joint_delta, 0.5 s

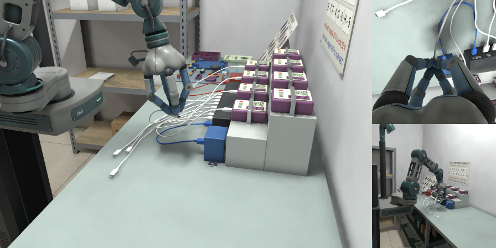R joints 71 -96 10 115 13 42 -16, 492 -51 948, 26 -7 -96, 84 51 18, 7, tips 0 -16 158, 12 0 158, 0 10 157, -9 0 158. Torso joints 571. Base. Camera 743 -795 1276, -26 86 -44, 96 28 -1

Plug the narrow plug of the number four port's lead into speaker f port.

R410641622348419575405493t500508496i489500494m500491494r509500494
